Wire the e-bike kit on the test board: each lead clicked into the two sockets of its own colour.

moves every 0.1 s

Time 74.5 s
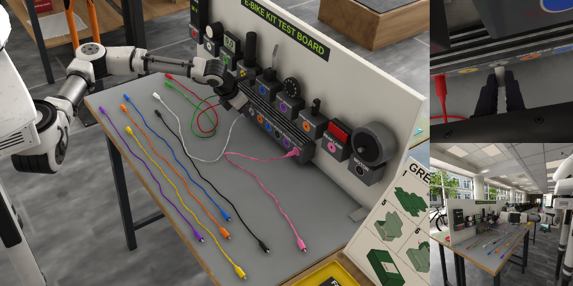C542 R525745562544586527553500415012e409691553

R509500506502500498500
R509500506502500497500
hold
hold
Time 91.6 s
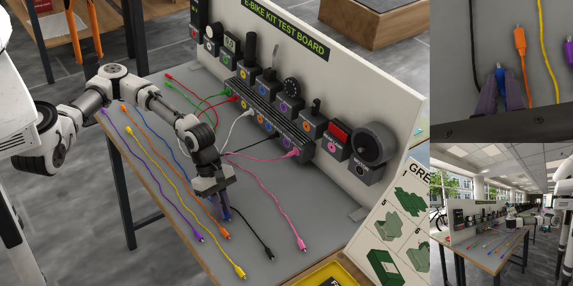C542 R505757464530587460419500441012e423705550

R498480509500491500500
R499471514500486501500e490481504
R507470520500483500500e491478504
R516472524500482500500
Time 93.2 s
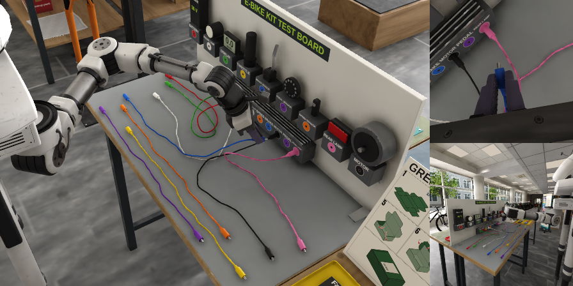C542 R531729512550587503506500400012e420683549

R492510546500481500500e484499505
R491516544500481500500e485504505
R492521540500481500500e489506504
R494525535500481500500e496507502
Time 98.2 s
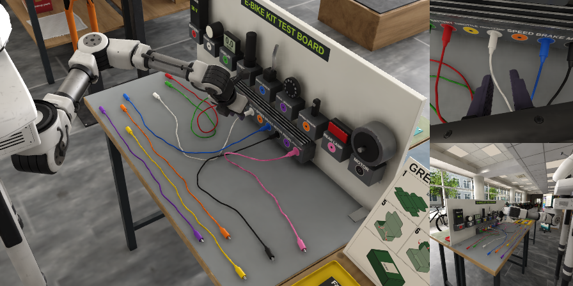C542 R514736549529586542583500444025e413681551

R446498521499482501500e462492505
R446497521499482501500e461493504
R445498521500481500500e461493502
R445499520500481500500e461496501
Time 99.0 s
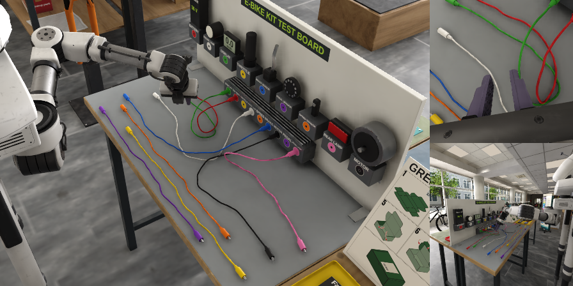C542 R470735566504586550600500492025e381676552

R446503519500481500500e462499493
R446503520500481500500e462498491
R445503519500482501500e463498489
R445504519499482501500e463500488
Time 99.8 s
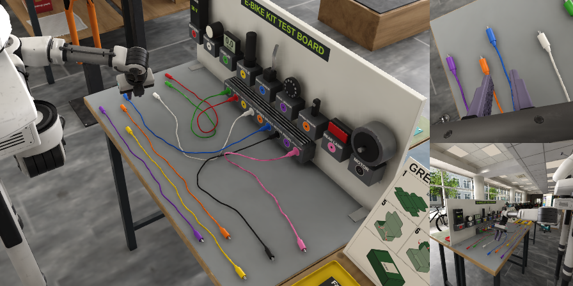C542 R429741581480587545591500541025e352678544

R467521511500486501500
R477518507500490500500
R486512505500494500500
R494506502500497500500
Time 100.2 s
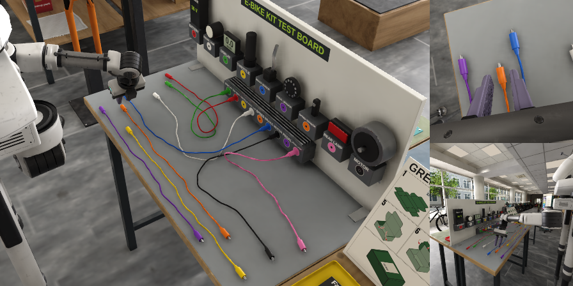C542 R420747583474587543585500552025e347682542

R498503501
hold
hold
hold
R499505501
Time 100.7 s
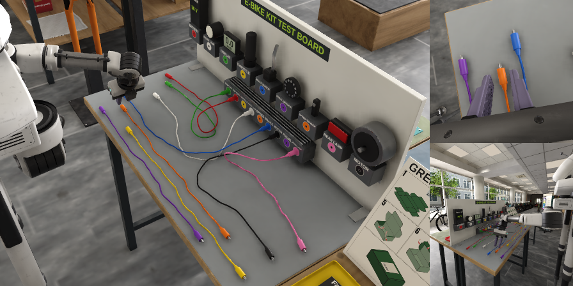C542 R420748584473587542585500553025e347682542

R498510502501500501500e501501501
R498517502e502504502
R499519501
R499518500501500500500
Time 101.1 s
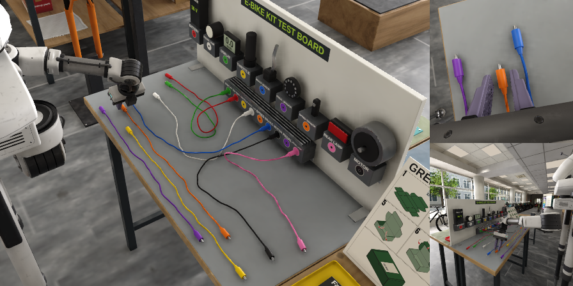C542 R419754585472586543585500553025e348684543

R500512500
R500507500
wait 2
R500502500500500500475
hold
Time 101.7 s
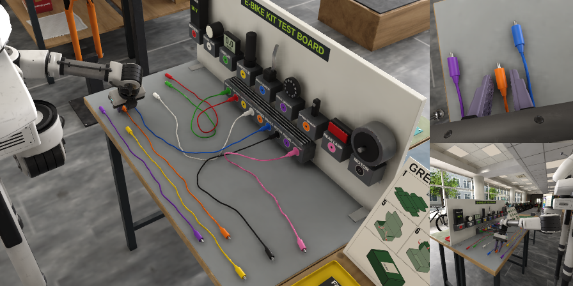C542 R419757584473586544585500553025e348686543

hold
hold
hold
hold
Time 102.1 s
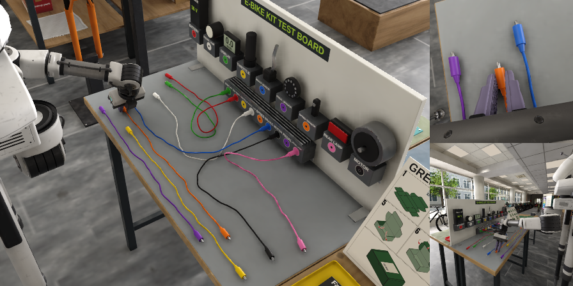C542 R419757584472585544585500553013e348686543

R502499501500501500500
R503495499500503500500
R506486496500508499500
R510476492500513499500e495485494
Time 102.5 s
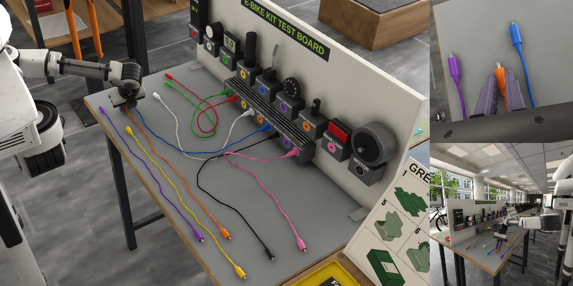C542 R420756584473585545586500551013e347685543

R519471494499516500500e501481497
R531470500499517500500e510482502
R542473507500518500500e520488508
R548474511500518500500e527490511
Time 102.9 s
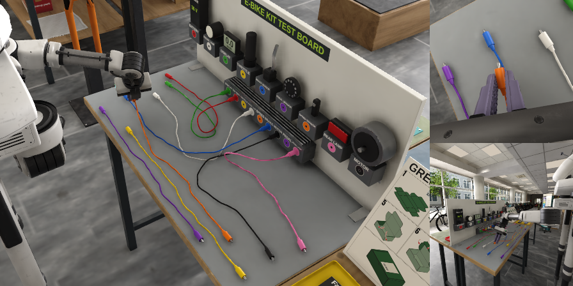C542 R431743583486586549596500528013e351679543

R551476512500517500500e531493513
R553477512500517500500e532496513
R554479508500518500500e532495511
R555481504500518499500e534497510
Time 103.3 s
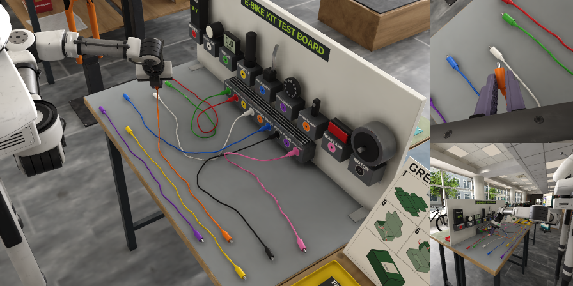C542 R453734587498586550600501503013e364676548

R556484498500518499500e534498509
R556488492500519499500e534499508
R555492486501519500500e535501507
R554496480501518500500e534503506
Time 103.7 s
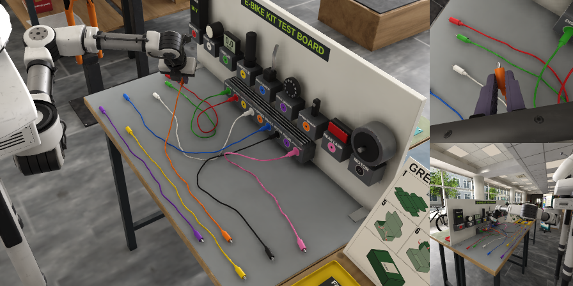C542 R472729585509586549598500481013e378675552

R552500474500518500500e534502504
R550502471500518500500e533503503
R548504468500517499500e532504502
R547507465499517499500e531508502
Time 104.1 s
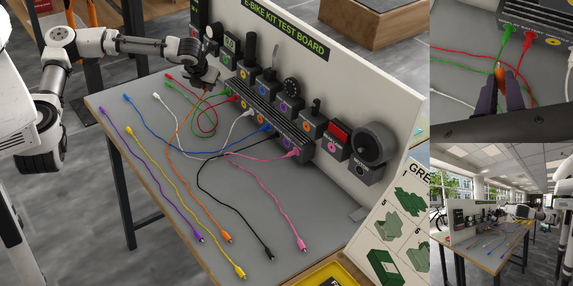C542 R496729573523586545589501455013e392677553

R544510462499517500500e530509501
R540512459500518500500e529510500
R536516458500518500500e526509499
R532520459500518500500e523512499
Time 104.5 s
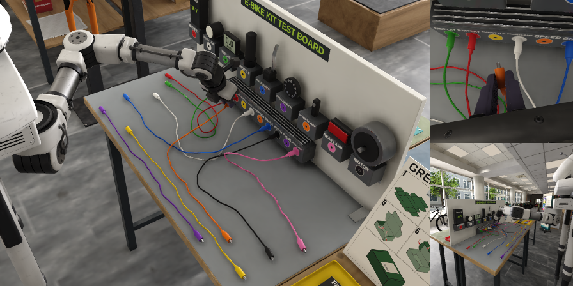C542 R512734557533586538575501434013e404680553

R528524468499518500500e518516500
R525527482499518500500e515518500
R520523494500515499500
R513518500500510499500
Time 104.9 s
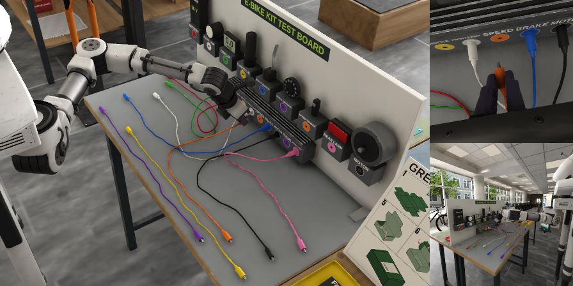C542 R522744548540587529557500418013e411687553

R507509502500506499500
R503504502
hold
hold
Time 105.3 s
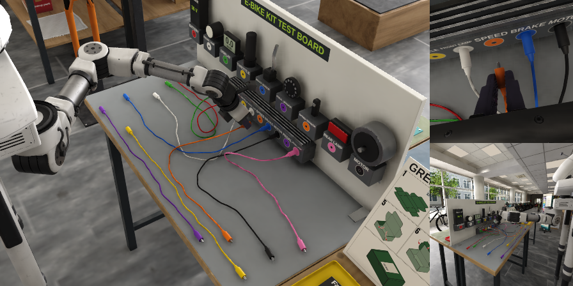C542 R524746548543586526553500415013e411689553

hold
R503500502
R506500504501500500500
R510500506501501499500
R512500507501501498500
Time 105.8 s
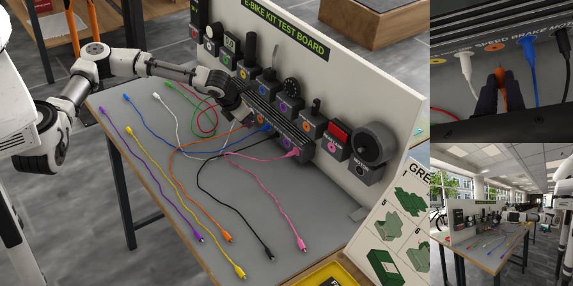C542 R527746550543586527553500415013e413690552

R511499508
R510500506
R508500505
R508500505501500499500
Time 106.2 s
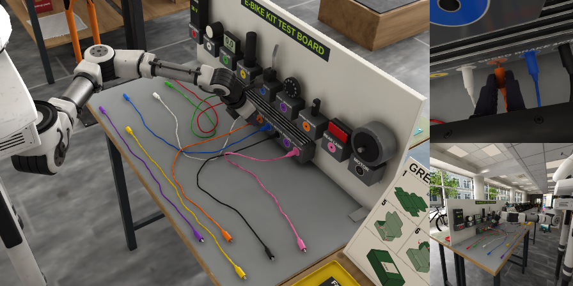C542 R531746552544585527552500415013e415691552

R507499505e504498499
R509500506501500498500e504498499
R509501506501500498500
R509501506502500498500
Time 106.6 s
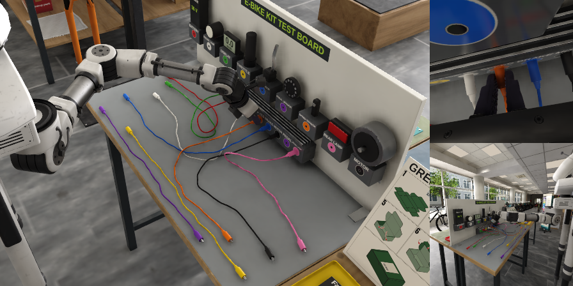C542 R532746553545585527552500415013e417690551

R508501505502500498500
hold
R505501504501500498500
R503501502
